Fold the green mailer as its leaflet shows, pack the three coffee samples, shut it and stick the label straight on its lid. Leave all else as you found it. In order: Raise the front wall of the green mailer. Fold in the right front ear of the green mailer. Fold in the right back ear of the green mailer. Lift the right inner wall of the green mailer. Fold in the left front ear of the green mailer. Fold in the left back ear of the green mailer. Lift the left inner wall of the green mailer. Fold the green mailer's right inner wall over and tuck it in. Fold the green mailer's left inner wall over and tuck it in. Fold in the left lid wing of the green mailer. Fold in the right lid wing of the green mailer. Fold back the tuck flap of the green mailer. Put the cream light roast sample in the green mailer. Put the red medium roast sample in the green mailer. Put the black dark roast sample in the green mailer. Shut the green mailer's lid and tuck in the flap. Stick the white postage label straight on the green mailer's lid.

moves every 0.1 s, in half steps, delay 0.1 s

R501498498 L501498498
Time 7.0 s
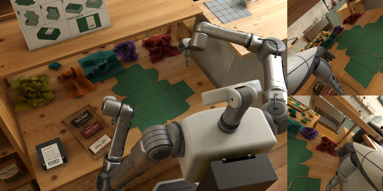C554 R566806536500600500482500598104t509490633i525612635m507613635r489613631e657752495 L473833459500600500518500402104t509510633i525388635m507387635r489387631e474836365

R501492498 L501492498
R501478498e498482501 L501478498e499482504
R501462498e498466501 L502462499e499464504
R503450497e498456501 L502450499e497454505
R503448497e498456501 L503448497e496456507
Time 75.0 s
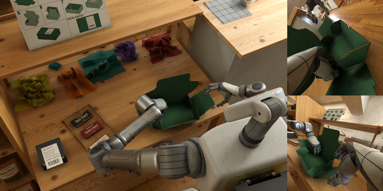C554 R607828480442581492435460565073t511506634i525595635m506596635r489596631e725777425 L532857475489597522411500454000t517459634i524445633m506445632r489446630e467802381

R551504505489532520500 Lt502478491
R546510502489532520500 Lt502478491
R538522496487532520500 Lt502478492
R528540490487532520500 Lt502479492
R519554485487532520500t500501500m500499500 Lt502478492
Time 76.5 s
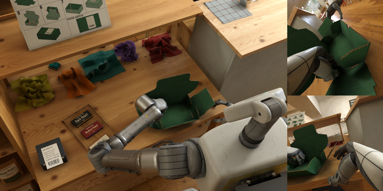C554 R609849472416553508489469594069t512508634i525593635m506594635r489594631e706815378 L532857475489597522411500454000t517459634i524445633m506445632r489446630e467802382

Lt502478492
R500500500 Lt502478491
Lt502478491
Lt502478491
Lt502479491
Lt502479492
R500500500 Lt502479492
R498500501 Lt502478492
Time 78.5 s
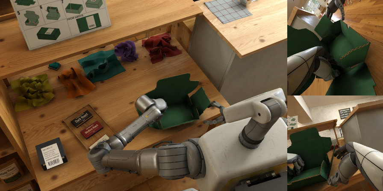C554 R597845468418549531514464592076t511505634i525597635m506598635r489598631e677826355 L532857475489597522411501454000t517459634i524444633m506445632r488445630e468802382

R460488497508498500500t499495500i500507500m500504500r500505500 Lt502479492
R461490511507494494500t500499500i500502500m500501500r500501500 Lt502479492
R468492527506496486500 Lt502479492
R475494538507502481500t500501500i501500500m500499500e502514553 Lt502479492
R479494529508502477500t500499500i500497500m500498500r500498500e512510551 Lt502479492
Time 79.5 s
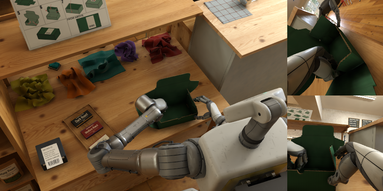C554 R583842473436566540496446584074t512508635i524599636m506597635r489596631e676829370 L532857475489597522411501454000t517459634i524444633m506445632r488446630e468802382

R488500493507492473500t500504500 Lt502478492
R488502493505490472500t500504500m500498500r500498500 Lt502478492
R488502495503490472500t500504499i501495500m500498500r500498500 Lt502479491
R488504495500490471500t500504499i501495500 Lt502479491
R488506495496490470500t500504500i501494500m500498500r500498500e523486585 Lt502479491
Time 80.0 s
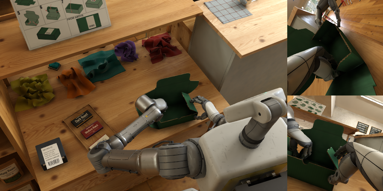C554 R581843471452578540477445580069t512511634i524598635m506595635r489592631e684827386 L532857475489597522411500454000t517459634i524444633m506445632r488446630e468802382

R491506496493492469500t500505500i501493500m500496500r500496500e514486587 Lt502479492
R491506496493496467500t500505500i501493500r500496500 Lt502479492
R491508496495502466500t500504500i500494500m500495500r500496500 Lt502478492
R491506496499506467500t500504500i500495500m500494500r500497500 Lt502478492
R491506496503510466500t500504500i500496500m500493500r500497500 Lt502478492
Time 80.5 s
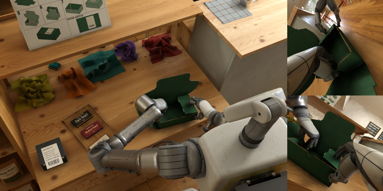C554 R579844471473589536462456581061t513516634i525591635m506594635r489588631e683826400 L532857475489597522411501454000t517459634i524445633m506445632r488446630e467802381

R493506498502508477500t500504499i500496500 Lt502478492
R498504499t500504499i500496500m501492499r500497500 Lt502479492
Rt500504499 Lt502479491
Rt500504500i500497500r500498500 Lt502479491
Rt500505500i500497500m500493500r500498500 Lt502479491
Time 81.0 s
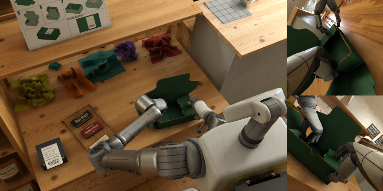C554 R579845470489592539459460582055t513518634i525587635m507591635r489584631e676828403 L532857475489597522411501454000t517459634i524444633m506445632r488445630e468802382

Rt500505500 Lt502479492
Rt500505500i500497500m500493500r500498500 Lt502479492
Rt500505500i500497500m500493500r500498500 Lt502479492
Rt500505499r500497500 Lt502479492
Rt500506499i500497500m500493500 Lt502479492
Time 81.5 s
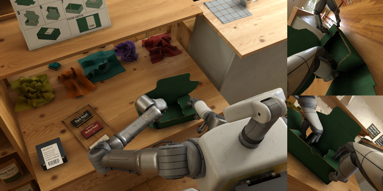C554 R579845470489592539459461582049t514520634i525583635m507588635r489581631e676828403 L532857475489597522411501454000t517459633i524444633m506445632r488445630e468802382

Rt500506499r500497500 Lt502479492
Rt500506499m500494499 Lt502479492
Rt500506499i500499499 Lt502479492
R502504501498496501500t500506499 Lt502479492
R507504502498488499500t500501500i500502500m499497500r500501500 Lt502479492
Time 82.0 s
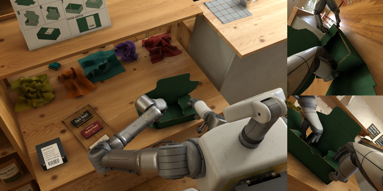C554 R579844470489592539459460582045t514521634i525580635m507585635r489580632e676828403 L532857475489597522411501454000t517459633i524444633m506445632r488445630e468802382

R511504503495480497500t499497500i500504500m499499500r500504500e540478532 Lt502479492
R514506505495476495500t499492500i500508501m500504500r500508500e548470539 Lt502479492
R514506506495476495500t499495500i500504500m500500501r500505500e546468539 Lt502479492
R514506506493476498500t499494500i500505500m500503501r500506500e546468537 Lt502479492
R512506507494476500500t500498500i500501500m499501501r500502500e546466537 Lt502479492
